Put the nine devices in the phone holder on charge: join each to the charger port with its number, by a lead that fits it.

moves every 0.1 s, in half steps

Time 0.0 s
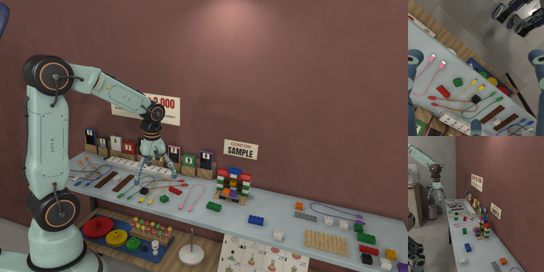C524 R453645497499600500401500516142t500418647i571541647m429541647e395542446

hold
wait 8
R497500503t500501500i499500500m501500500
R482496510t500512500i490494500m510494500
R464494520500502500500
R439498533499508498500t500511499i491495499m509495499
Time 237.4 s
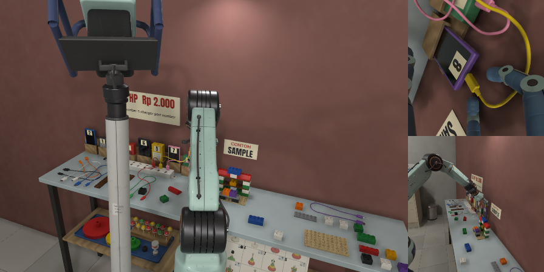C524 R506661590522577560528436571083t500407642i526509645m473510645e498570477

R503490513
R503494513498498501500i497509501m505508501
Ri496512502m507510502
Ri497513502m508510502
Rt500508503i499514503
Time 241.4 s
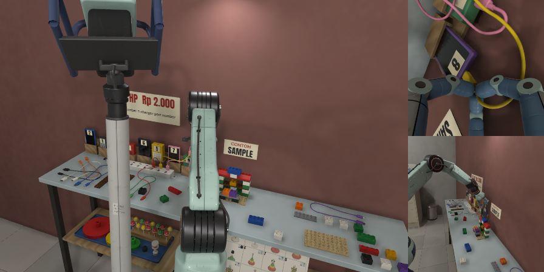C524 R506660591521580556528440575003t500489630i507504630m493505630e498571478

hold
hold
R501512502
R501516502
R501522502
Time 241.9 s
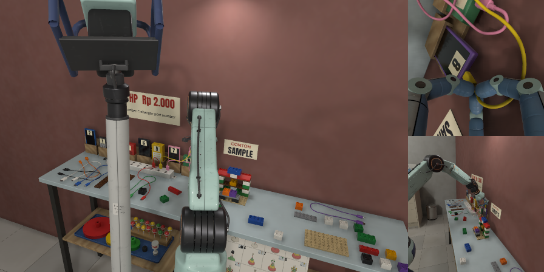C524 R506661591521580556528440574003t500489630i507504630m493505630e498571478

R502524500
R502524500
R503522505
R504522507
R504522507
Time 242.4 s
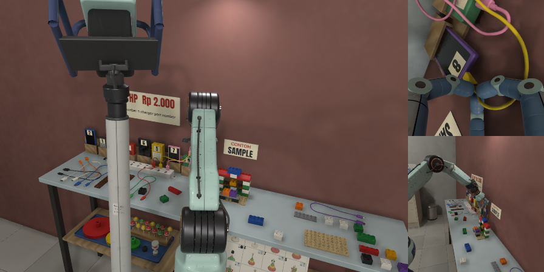C524 R507662591521579557529439574004t500489630i508505629m493506630e498572479

hold
R501522502
R500522498
R499520496
hold
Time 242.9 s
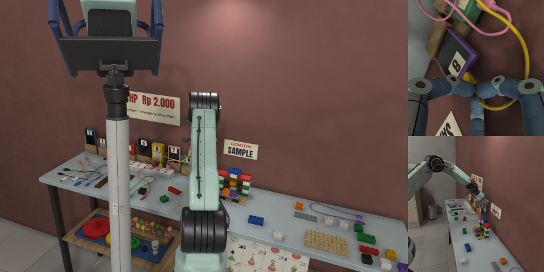C524 R506662591521579557529439574004t500489630i508505629m493506630e498571478

R501520502
R503520505
hold
hold
hold
R501512502i498498501m502497500
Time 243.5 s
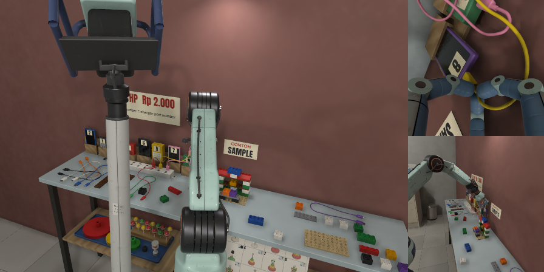C524 R506662591521580557529439574004t500489630i508505629m493506630e498571479

R501504502t500497501i502500502m498499501
R501502502t500494502i507503503m493502502
R502500500t500493502i509505503m491504502
R499492496t500494502i508504502m491504502
R496480489m495503501
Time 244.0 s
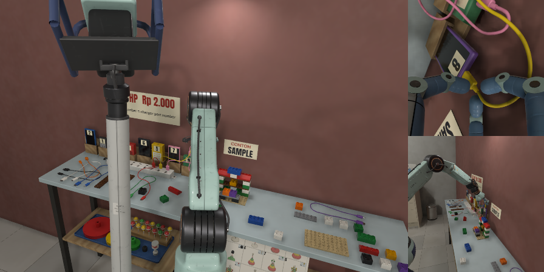C524 R507661591521580556528440575018t500482632i515508632m485509632e498571478

R491478475
R487482466
R489488477
hold
R500502500
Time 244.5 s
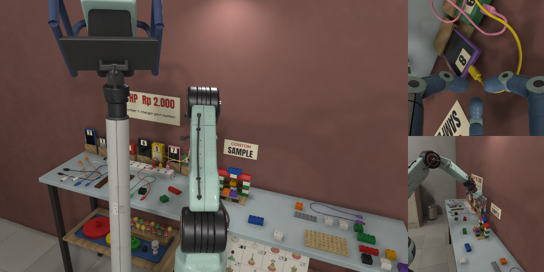C524 R504656585521580556528440575023t500481633i517510633m483510632e497566473

hold
R499500496
R492498482
R483496465
R471494448
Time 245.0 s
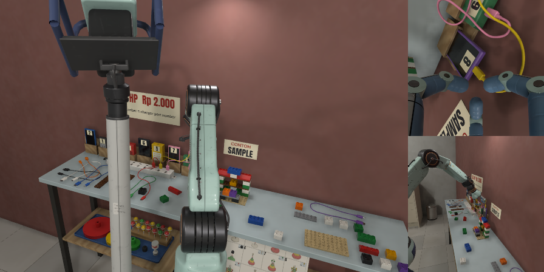C524 R503656582521580556528440575023t500481633i517510633m483510632e497563470

R458494435500502502500
R438500424495510505500
R424508421490518508500
R415518427485524511500
R408526435483528512500
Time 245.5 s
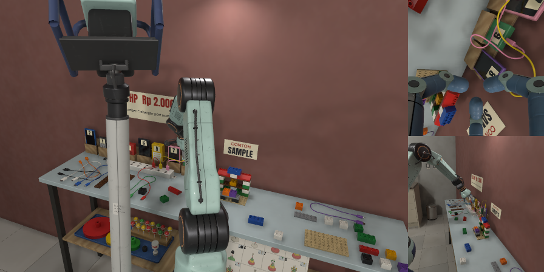C524 R486657562523584549540446574023t500481633i517510633m483510632e491556461

R403534442482532516500
R401538450479534518500i499500500
R399544458479536518500
R399548466479536518500
R400554470479534518500
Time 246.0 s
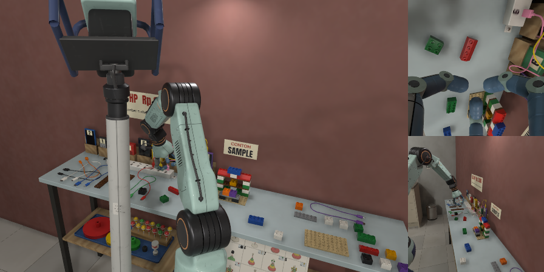C524 R460668548523594527569465564022t500481633i516510633m483510632e479562466

R403560475482532516500
R412564481484528515500
R421564486487522511500
R443556491492514508500
R462550495494508507500
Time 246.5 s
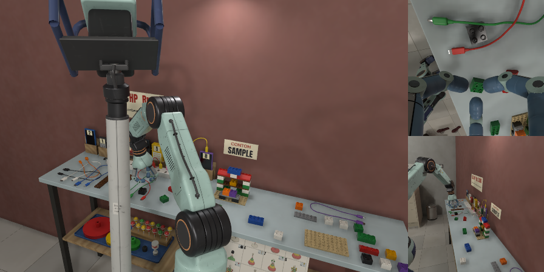C524 R437684543517598510585481549022t500481633i516510633m483510632e467576475

R478542497
R488532499500502502500
R494518499
hold
hold
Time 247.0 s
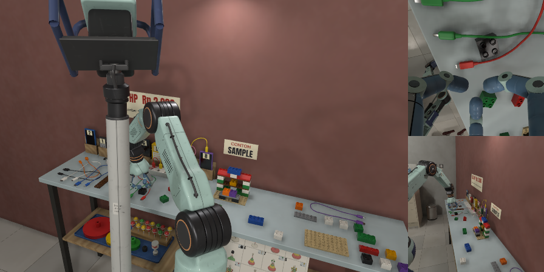C524 R434691542515599508586483547022t500481633i516510633m483510632e465580477

hold
R506524501
R512544501
R512548503502498500500
R508542502
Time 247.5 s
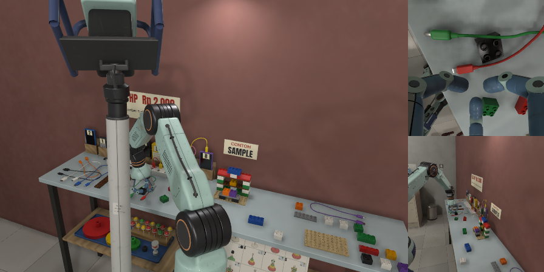C524 R436698542515599508586483548022t500481633i516510633m483510632e464583480

R504532501
R502526500
R500518500
R500512500
hold
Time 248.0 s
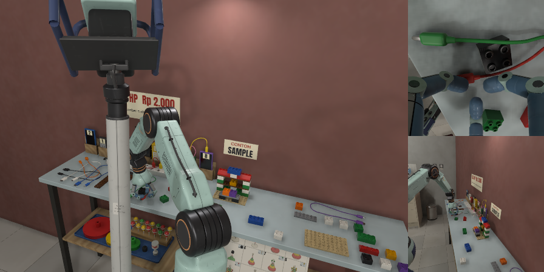C524 R436704543515599509586483548022t500481633i516510633m483510632e464586481

hold
R500502500
hold
R500502498
R501502494
R503502488
R506502483
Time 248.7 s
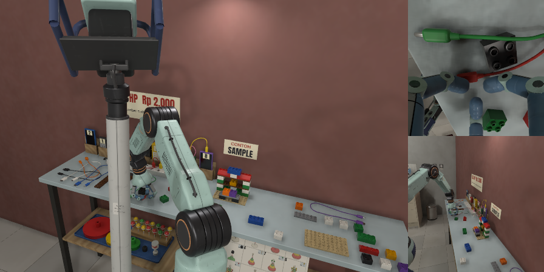C524 R437705541515599509586483548022t500482632i516510633m483510632e464586481

R507502479
R505502479
R505500481
R502494490t500499501
R500488498500498500500
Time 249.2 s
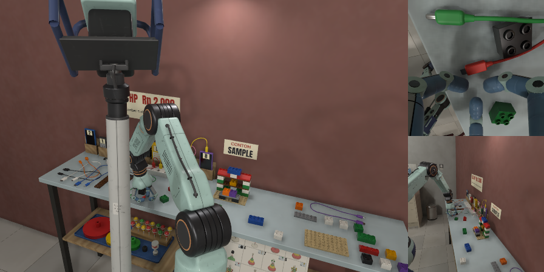C524 R438704536515599509586483548022t500481633i516510633m483510632e465582479

R498490500498486501500
R495498497495472503500
R495500497495466503500
R495500497495466503500
R495502497493466504500
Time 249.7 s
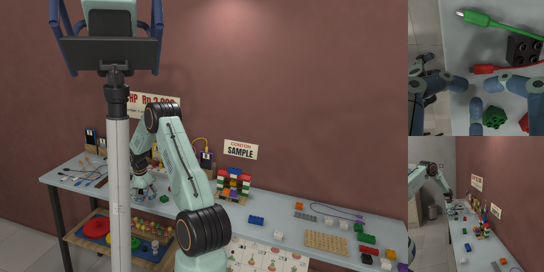C524 R437703536510599508570487570022t500481633i516510633m483510632e466581478

R494502499493466504500
R494502499495466505500
R495500497495464505500
R495500497495466505500
R494500499495466505500
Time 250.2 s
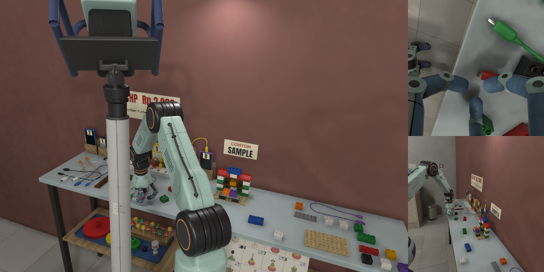C524 R435704535503600505545494589022t500481633i516510633m483510632e467581479

R494502499495466503500
R495502497495468503500
R497500497495480503500
R498500500
hold
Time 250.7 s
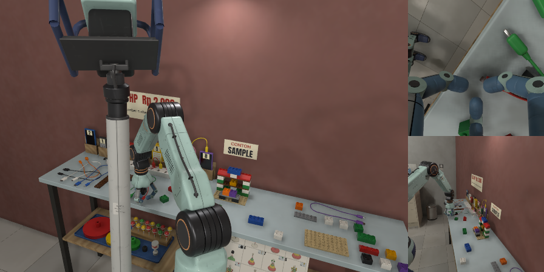C524 R434704534500600502527498596022t500481633i516510633m483510632e467581480

hold
R498500510502500500500
R495502519502498499500
R494502525502498499500
R493502523
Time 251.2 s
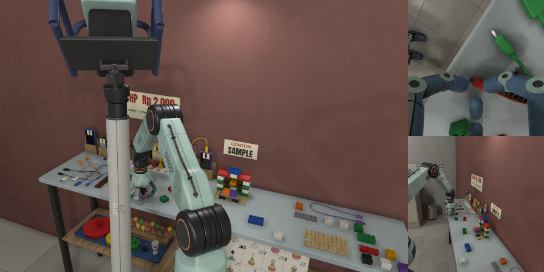C524 R433704539501600503526497596022t500481633i516510633m483510632e467583481

R495500513
R499500504
hold
hold
R498508500498498501500
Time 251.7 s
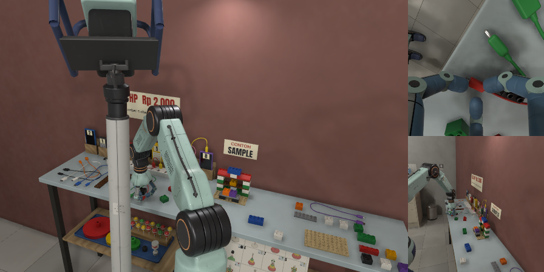C524 R432704540501600503526497596022t500481633i516510633m483510632e466584481

R498514500494498501500
R500514500
R500510500
hold
R500504500
hold
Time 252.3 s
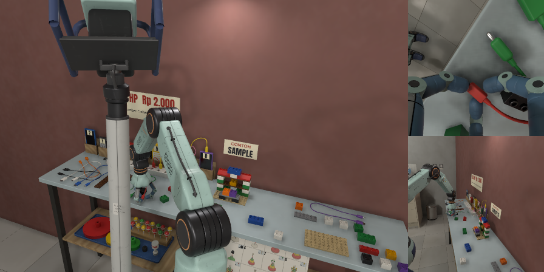C524 R432707539501600501525499597022t500481632i516510633m483510632e466587483

hold
R500502500509500498500
R500502500513500497500
R500502500511500498500t500500501
hold
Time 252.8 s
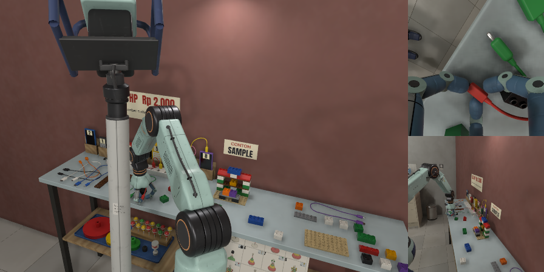C524 R432707539502600507526493596022t500481632i516510633m483510632e465585481

hold
hold
Ri495497501m505497501
Ri493496498m506497500
Ri491495494m509495494
Ri491495493m509495493
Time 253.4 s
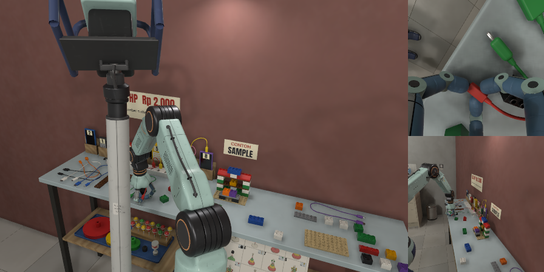C524 R432707539502600507526493596016t500481632i512507632m487508633e465585481

Ri491495493m509495493
Ri491496493m509496493
Ri491497493
hold
hold
